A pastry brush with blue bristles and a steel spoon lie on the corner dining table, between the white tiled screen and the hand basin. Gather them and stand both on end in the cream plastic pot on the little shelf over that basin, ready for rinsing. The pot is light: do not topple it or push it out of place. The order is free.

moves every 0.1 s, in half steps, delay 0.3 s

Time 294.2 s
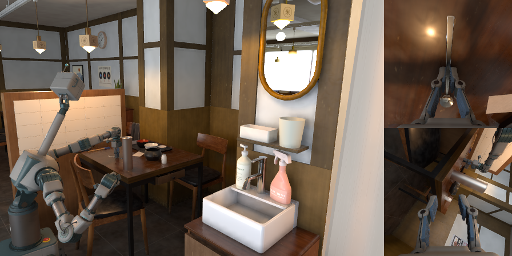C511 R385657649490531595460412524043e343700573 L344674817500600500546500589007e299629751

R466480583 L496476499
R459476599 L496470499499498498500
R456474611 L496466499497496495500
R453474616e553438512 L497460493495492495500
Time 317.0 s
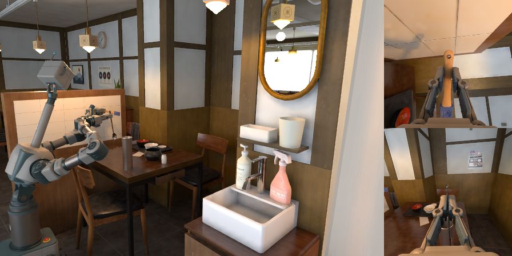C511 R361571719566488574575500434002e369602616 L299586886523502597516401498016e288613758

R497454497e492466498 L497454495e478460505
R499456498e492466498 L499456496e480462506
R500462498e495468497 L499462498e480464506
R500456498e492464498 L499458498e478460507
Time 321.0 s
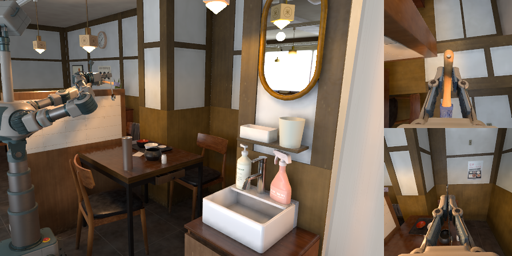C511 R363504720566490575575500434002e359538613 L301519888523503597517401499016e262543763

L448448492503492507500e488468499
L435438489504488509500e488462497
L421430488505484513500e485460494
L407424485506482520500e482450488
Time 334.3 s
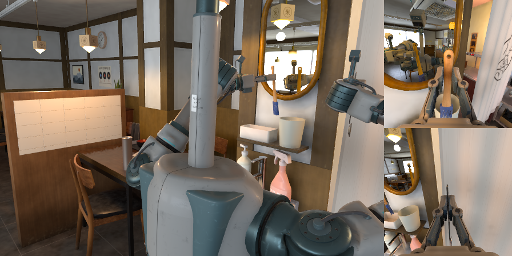C511 R622504464559490580581500441002e628538356 L583500542598485509509500400016e515498456

L526536504e531544526
L512548501500502498500
L502556499
L497560497
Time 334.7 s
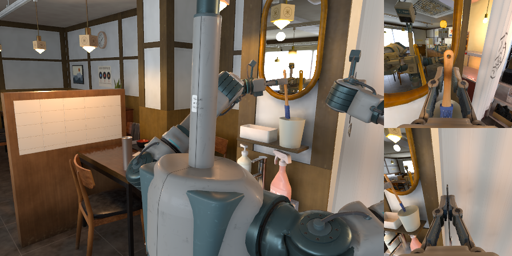C511 R622504464559490580581500441002e628538356 L595505544599485499499500400016e521508466

L496560499
L498560500
L499554498
L497546497
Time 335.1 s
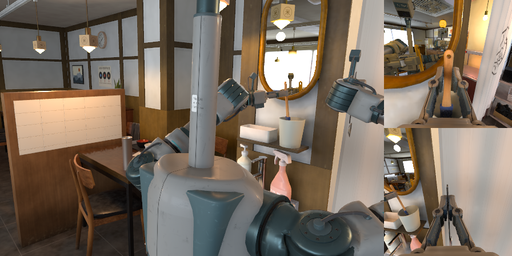C511 R622504463559490580581500441002e628538356 L596518545599484499499500400016e526514467

L496532499
L496520499e499510514
hold
L497498497
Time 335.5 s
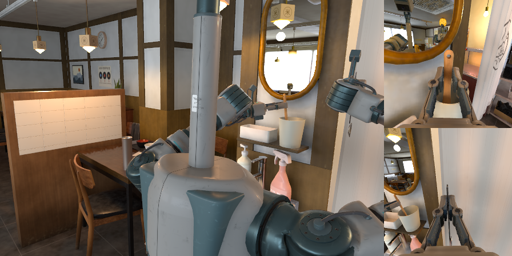C511 R622504463559490580581500441002e628538356 L596530545599484499499500400016e529518468

hold
hold
hold
L497500497
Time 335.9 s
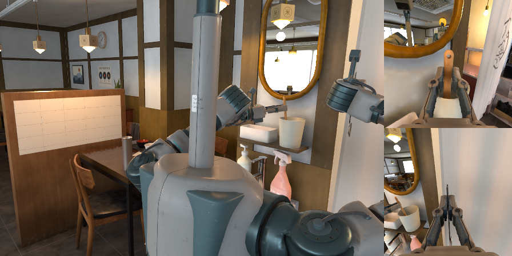C511 R622504463559490580581500441002e628538356 L596532545599484499499500400016e529519469

L496504493
L496506491
L496506493
L496496499500500500500
L498496500
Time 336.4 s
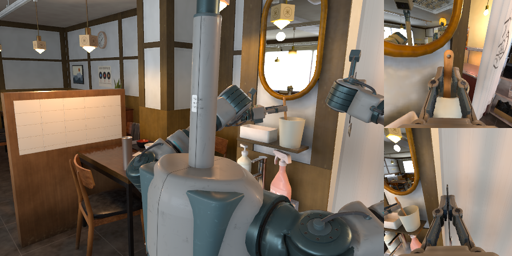C511 R622504463559490580581500441002e628538356 L596533544599484499499500400016e529519469

hold
hold
hold
hold
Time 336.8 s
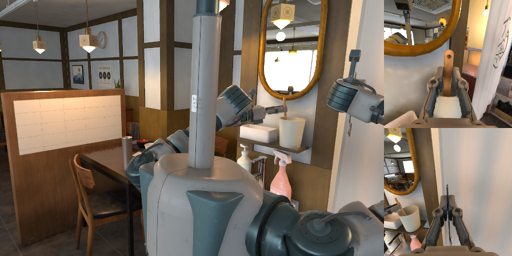C511 R622504463559490580581500441002e628538356 L596533543599484499499501400016e529519468

L498496500500500500528
hold
L497498497
hold
hold
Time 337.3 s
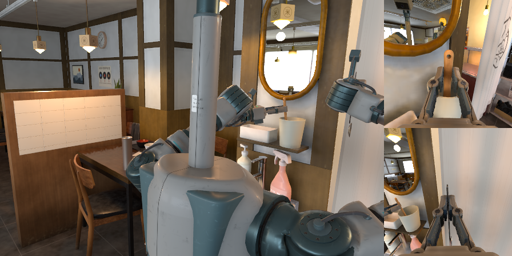C511 R622504463559490580581500441002e628538356 L596533543599484499499501400020e529519468

L496496499
hold
hold
R495494511500498500500 L488496499
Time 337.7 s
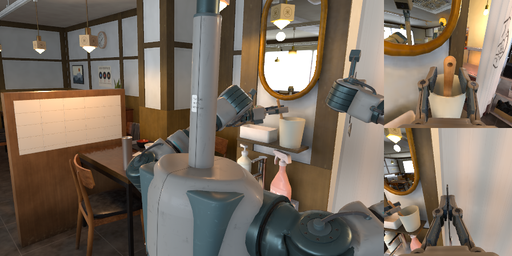C511 R622504463559490580581500441002e628538356 L596533543599484499499501400044e529519468

R492492527502494500500 L478494499
R489488549504490501500 L463494500
R486482569504486501500 L449492500500502500500
R483480584503482503500 L433490505
R478478594505480503500 L422488509
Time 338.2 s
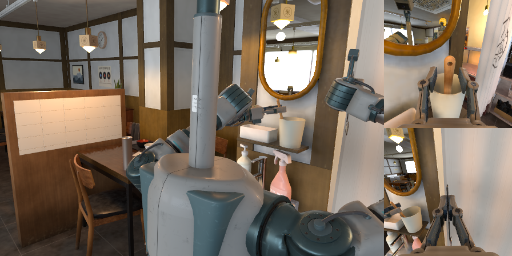C511 R621503469555489582583502444002e627538360 L592532543599484499499501400044e528517468

R478476595505480503500 L415484513
R480476596506480501500 L412482517
R480478594506480501500 L412482519
R482482594505480503500 L411480520e459486534
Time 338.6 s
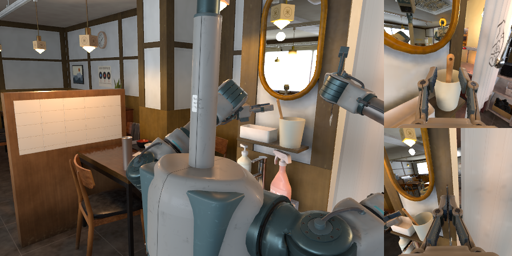C511 R619499487546488588589505455002e625538371 L578531545599484498499500400044e525515469

R483486591505482503500 L422480519e460488532
R483490584505484503500 L435484516
R483498580503484503500 L453488510
R487504575503486503500 L470490503500500500500
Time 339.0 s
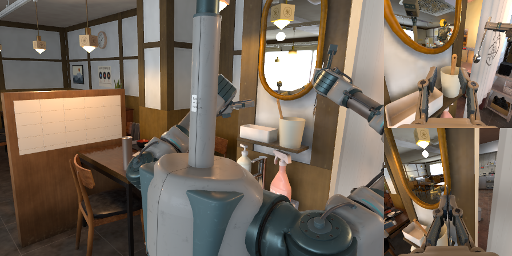C511 R616495509533486594594509468002e618537386 L559527550599484498499500400044e518511474

R490512561503490503500 L488492497
R493524548501492502500
R496538528502494500500 L501496494
R498548510
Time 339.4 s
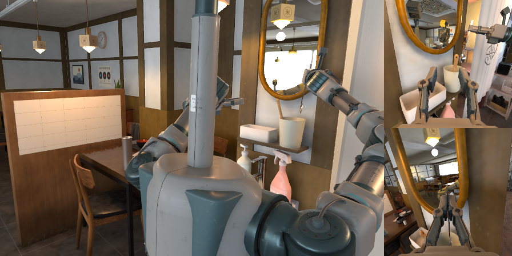C511 R612496527522485596597511479002e609536400 L550526553599484498498500400044e512509478

R500556500
R501560496
R501562494
R499560496
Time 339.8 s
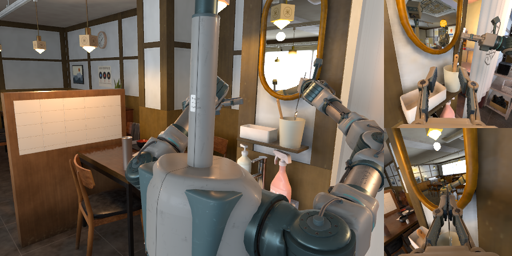C511 R612507533519484597598512482002e607544405 L550526553599484498498500400044e512509478

R499554496
R501546496
R501532496
R499520496
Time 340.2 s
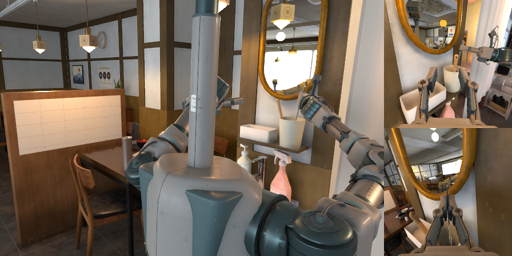C511 R612520533519484597598512483002e610553405 L550526553599484498498500400044e512509478

R499508496
hold
hold
hold
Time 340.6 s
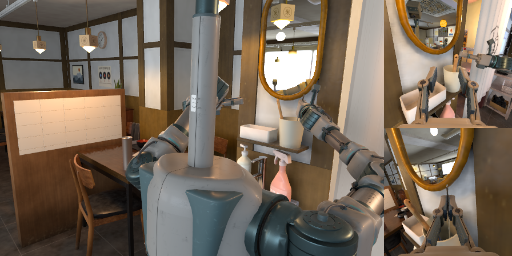C511 R612527533519484597598512483002e611561405 L550526553599484498498500400044e512509478

hold
R499496494 L504496493
hold
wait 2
R499498496
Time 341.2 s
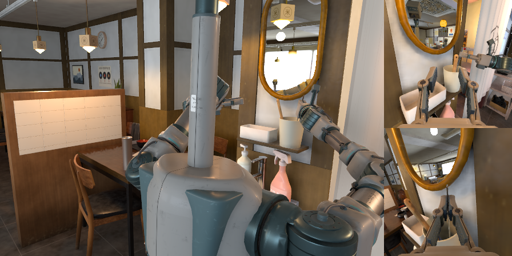C511 R612527533519484597598512483002e611561405 L551526552599484498498500400044e512509478

R499500496
R501504496
R501508496
R499508494
R499508494
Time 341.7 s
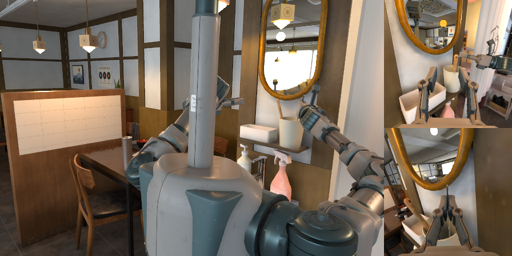C511 R612527533519484597598512483002e611561404 L551526552599484498498500400044e513509478

R499506496
R499506496
R499508496
R501508496
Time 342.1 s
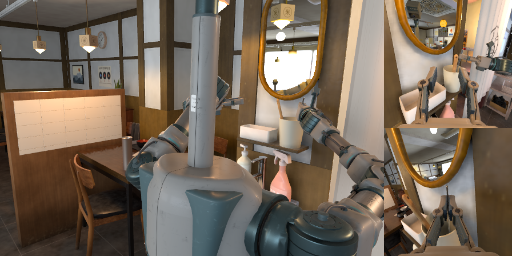C511 R612530533519484597598512483002e611564404 L551526552599484498498500400044e513509478

R499496496
hold
hold
R501496496
